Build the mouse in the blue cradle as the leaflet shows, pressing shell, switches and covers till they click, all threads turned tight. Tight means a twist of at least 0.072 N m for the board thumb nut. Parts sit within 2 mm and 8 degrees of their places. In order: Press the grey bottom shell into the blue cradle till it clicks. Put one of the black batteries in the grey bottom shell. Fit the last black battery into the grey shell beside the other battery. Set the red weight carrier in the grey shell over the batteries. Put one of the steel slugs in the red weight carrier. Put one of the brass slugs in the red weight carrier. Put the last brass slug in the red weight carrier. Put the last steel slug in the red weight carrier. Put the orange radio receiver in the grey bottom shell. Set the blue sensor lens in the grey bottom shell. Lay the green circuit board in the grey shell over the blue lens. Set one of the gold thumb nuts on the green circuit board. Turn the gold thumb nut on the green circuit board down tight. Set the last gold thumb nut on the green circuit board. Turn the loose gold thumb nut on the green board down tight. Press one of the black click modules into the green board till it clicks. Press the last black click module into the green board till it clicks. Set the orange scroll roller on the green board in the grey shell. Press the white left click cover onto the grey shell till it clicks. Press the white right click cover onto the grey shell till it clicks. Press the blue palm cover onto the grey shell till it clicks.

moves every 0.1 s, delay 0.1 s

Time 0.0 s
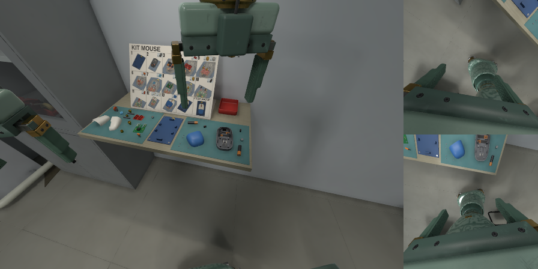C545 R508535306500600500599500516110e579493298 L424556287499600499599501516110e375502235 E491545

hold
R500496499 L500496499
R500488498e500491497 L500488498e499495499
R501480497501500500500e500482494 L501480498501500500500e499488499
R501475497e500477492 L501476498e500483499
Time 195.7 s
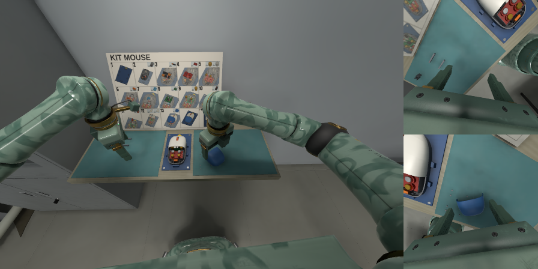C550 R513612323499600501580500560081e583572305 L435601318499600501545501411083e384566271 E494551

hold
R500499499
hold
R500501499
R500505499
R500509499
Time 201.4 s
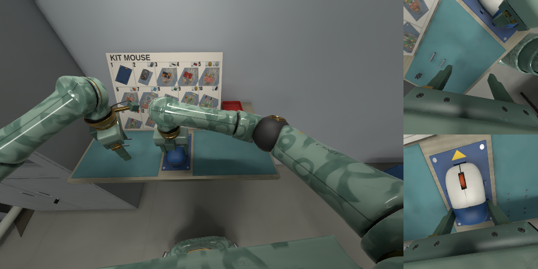C550 R475617323499600500600501501070e546569308 L435601318499600501545501411083e384566271 E494551

hold
hold
R500503500
R500505500
R500508499
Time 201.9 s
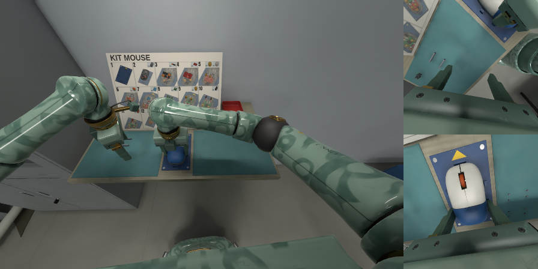C550 R475617323499600501600501501070e546569308 L435601318499600501545501411083e384566271 E494551

R500511499
R500512499
R500514499
hold
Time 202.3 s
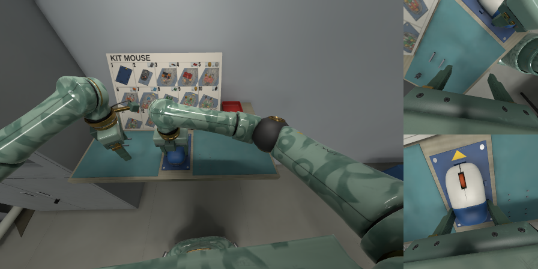C550 R475618324499600503600501501071e546569309 L435601318499600501545501411083e384566272 E494551

hold
hold
R500508499
R500504499
R500500499
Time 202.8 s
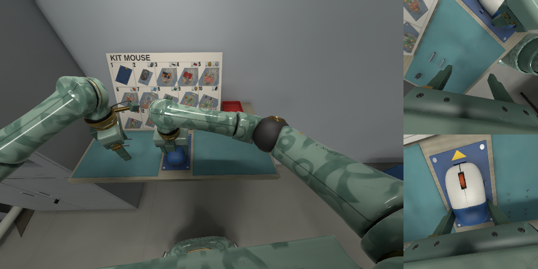C550 R475618323499600502600501501070e547569308 L435601318499600501545501411083e384566271 E494551

R500498499
R500497499
hold
hold
hold
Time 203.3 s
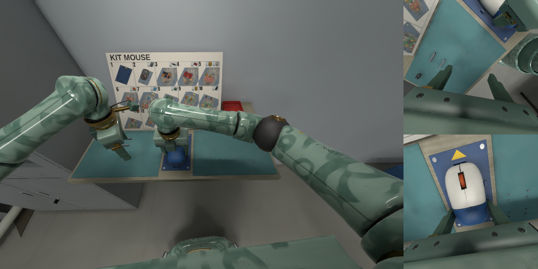C550 R476618323499600501600501501070e547569308 L435601318499600501545501411083e384566271 E494551

hold
R500497499500500500510
R500497499500500500506
hold
hold
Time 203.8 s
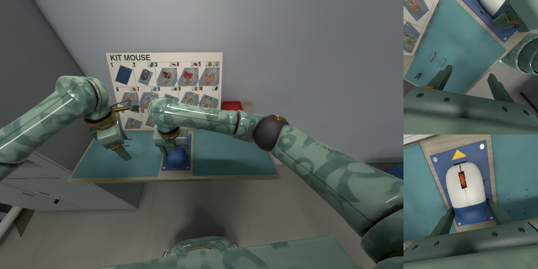C550 R475617323499600501600501501076e547568308 L435601318499600501545501411083e384566271 E494551

R500498500
R500493500e499499501
R502485500e501494503
R505476499e505486506
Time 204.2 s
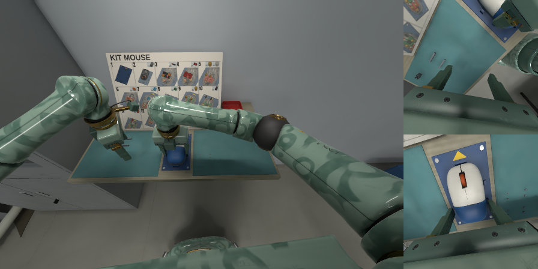C550 R476613323499600501600501501076e547567309 L435601318499600501545501411083e384566271 E494551

R516471498
R534471497499500500500
R549476496
R560485494499499500500e558491503
